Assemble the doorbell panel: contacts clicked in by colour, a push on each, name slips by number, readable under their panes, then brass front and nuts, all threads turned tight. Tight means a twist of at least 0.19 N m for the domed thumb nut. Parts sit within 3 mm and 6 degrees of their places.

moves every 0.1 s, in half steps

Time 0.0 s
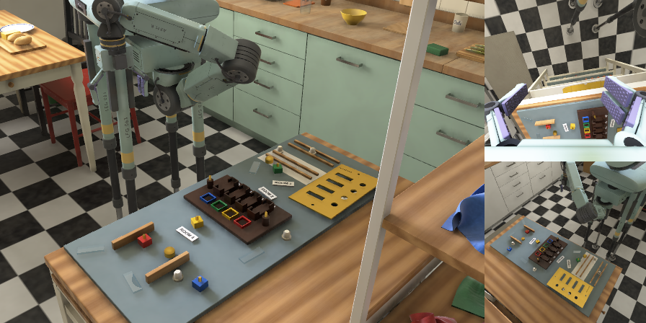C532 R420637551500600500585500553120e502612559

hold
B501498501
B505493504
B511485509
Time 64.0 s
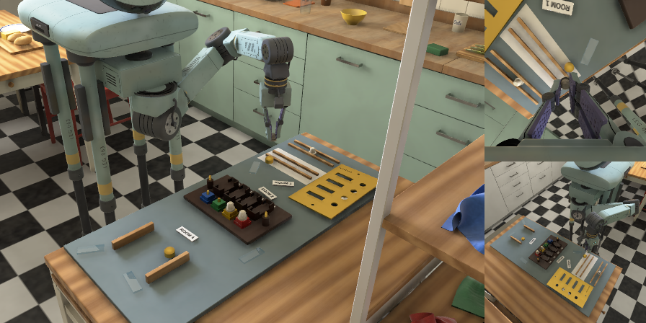C532 R525666558500600500400500497014e487628639

R436496387500544500500
R429500374498548500500
R424500367498552500500e593500402
R424500369498552502500e591500386
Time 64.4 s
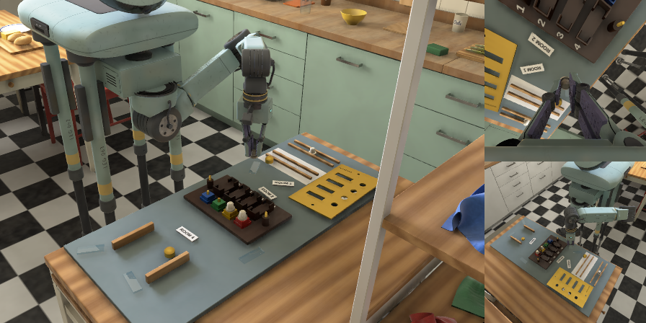C532 R509666531501600501405501533014e503624622

R424502371498550502500
R425502375498550500500
R434504388496544501500e552500374
R445508401496538501500e549522379
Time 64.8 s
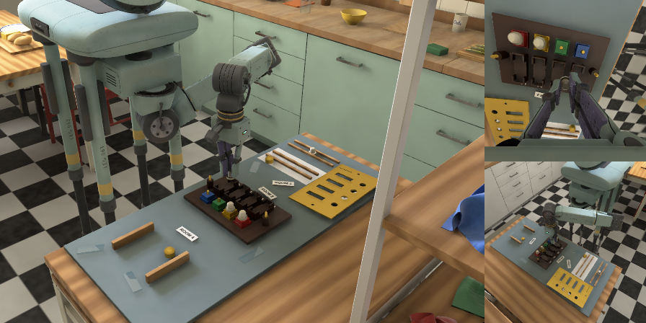C532 R495666506500600500422500563014e517621594

R458514423498530500500
R469518443498522500500
R481520467498514500500
R493518485
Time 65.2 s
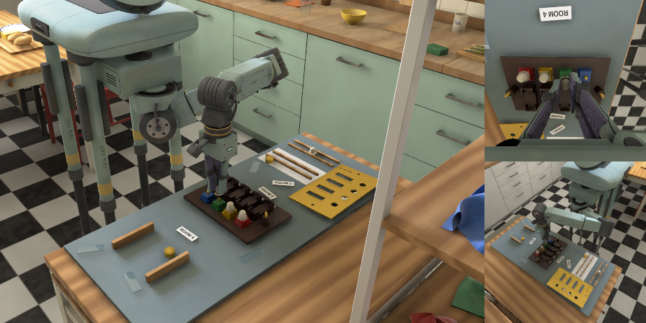C532 R489670496500600500432500573014e522624579

R499514496
R502510500
hold
R500502500
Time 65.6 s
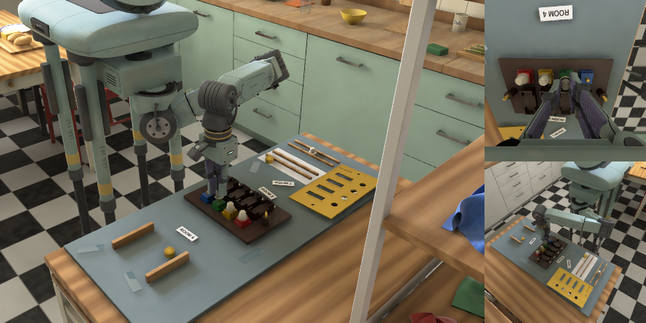C532 R489672496500600499432500573014e522625578

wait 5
R500502500
R500504500
R500508500
R500512500
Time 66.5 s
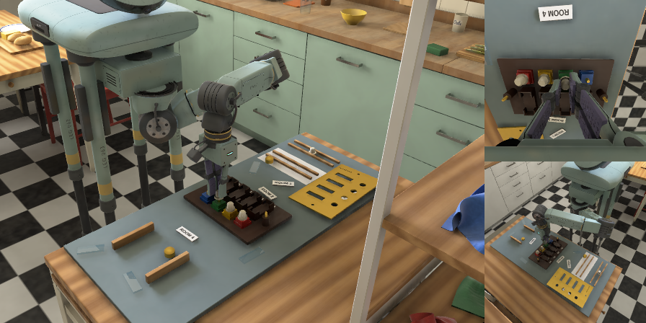C532 R489673496500600499432500573014e522625578

R500514500
R500514500
R500510500
R500506500
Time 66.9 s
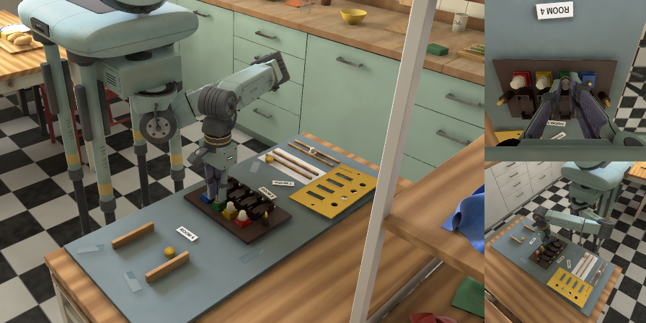C532 R489675496500600499432500573014e523626578

hold
hold
hold
R500500500500500500510
R500500500500500500508
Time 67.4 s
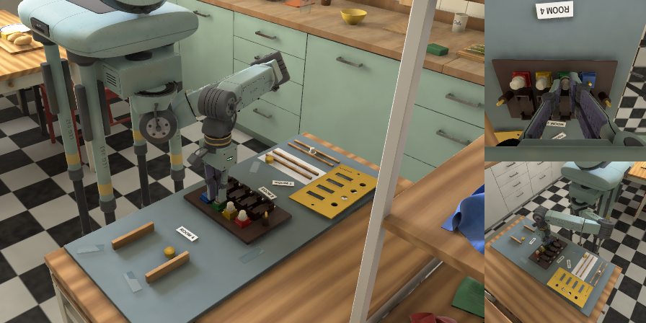C532 R489676495500600499432500573015e523627578

hold
hold
hold
hold
R500494500
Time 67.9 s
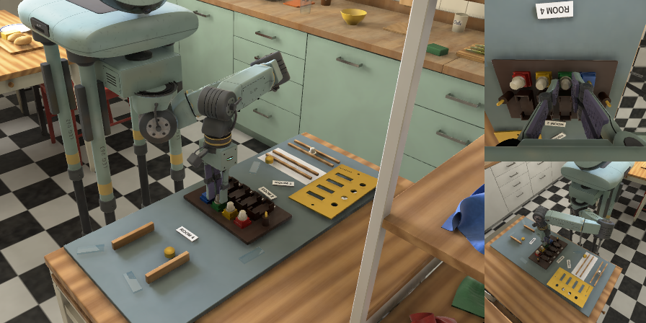C532 R489676496500600499432500573022e523627578

R502486500
R505476505500498500500
R511470512500496500510
R524468525500488500500
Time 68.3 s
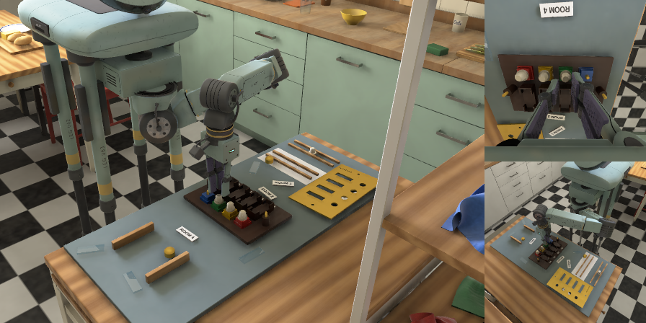C532 R490670497500600499430501572024e522625580

R540472542500480500500
R557482561500470500500
R572490576500464500500
R583496590502458500500
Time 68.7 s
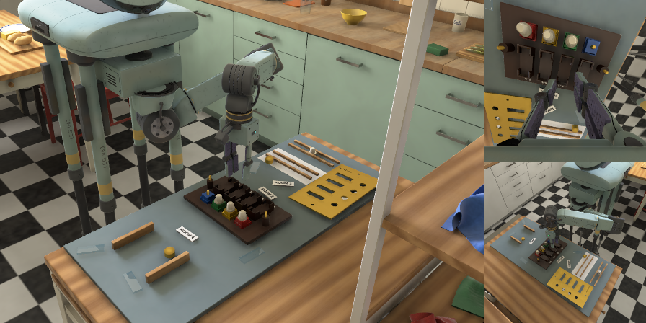C532 R504667511500600499416501554032e519626595

R596500602502452500500
R602500609502450500500
R609500615502446500500
R607500616502446500500
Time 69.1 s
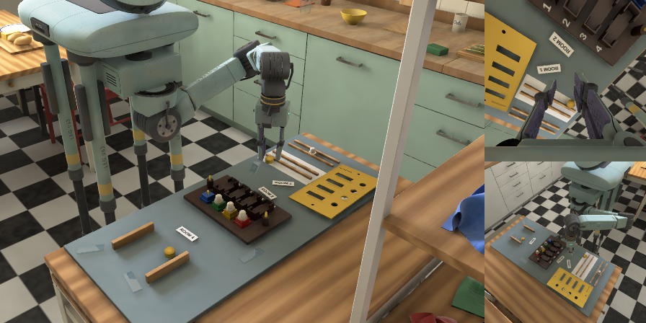C532 R525667535500600499402500518032e510631617

R610502617502444500500e446504571
R604502610502446500500e440476554
R596500600502452500500e451474537
R583504590502458498500e471490525
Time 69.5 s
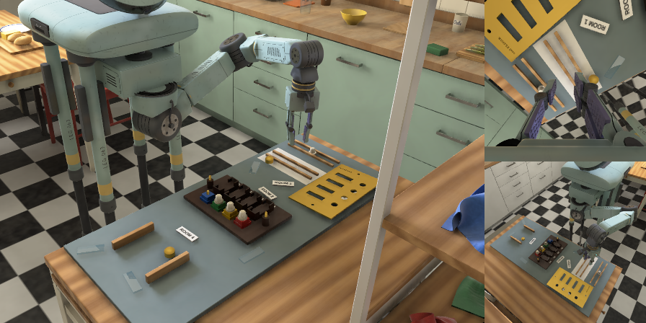C532 R546667558499600499402499481032e499630630

R575512578502464498500e483504518
R558522557502472498500e492508512
R544528541502478498500
R524530523
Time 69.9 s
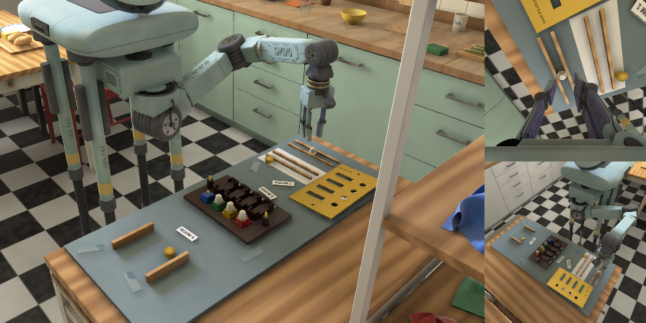C532 R557672570500600500407499462032e497631633

R510532510502496500500
R502524502
R502514500
R500506500500500498500
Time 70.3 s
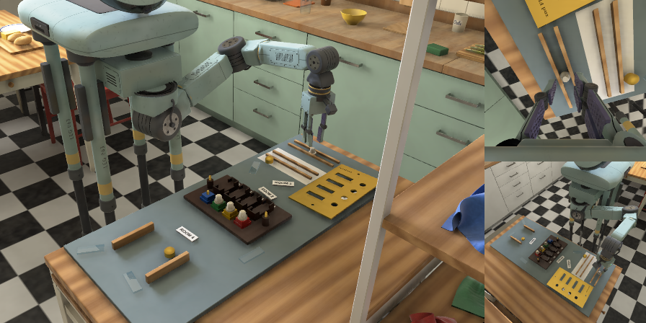C532 R558676571500600500408500462032e497634634

hold
hold
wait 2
R500508500500500500492
R502516498
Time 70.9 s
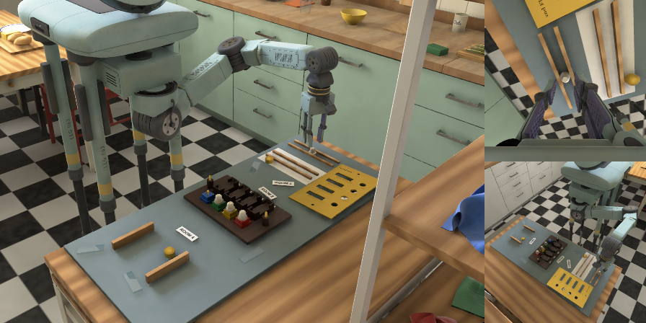C532 R558677570500600500408500461032e497634634

R500526498
R500530498
R500528500
R500518502
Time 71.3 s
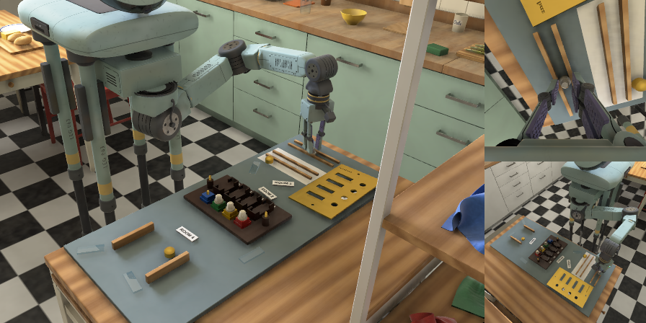C532 R558682570500600500408500462024e497637635

R500510500
R500504500
hold
R500500500500500500484
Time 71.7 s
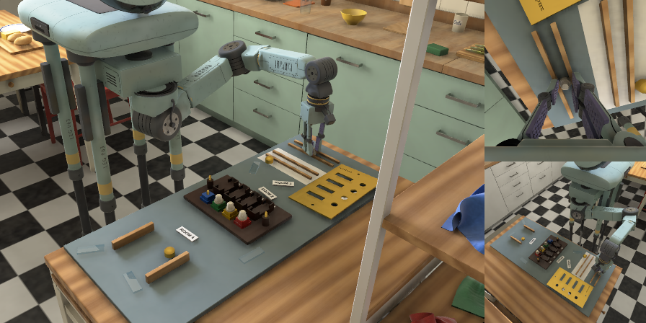C532 R558684570500600500408500461024e497637635

hold
hold
hold
hold
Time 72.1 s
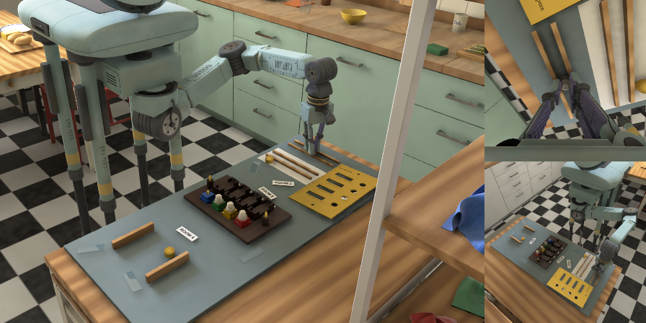C532 R558684570500600500408500461014e497637635

hold
hold
hold
R500486500
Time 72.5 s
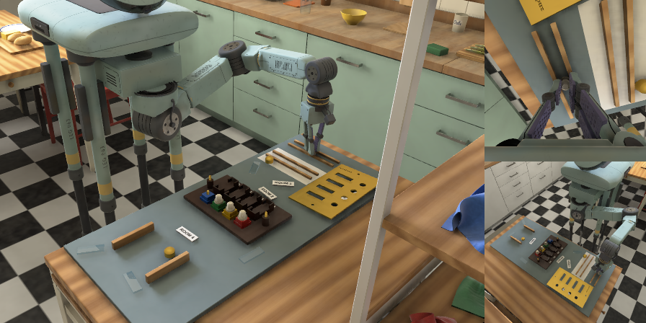C532 R558684570500600500408500461014e497637635

R498472500
R495452497500502500500
R490440490500504500500
R474436475500512502500
